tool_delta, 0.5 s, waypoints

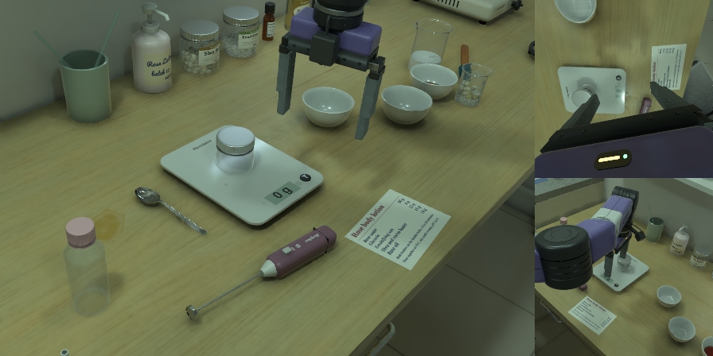R 111 443 741, -1 100 0, 90 1 -44, 109. Camera 1335, 4 60 80, 100 -7 0

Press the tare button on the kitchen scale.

R494509480500500500501
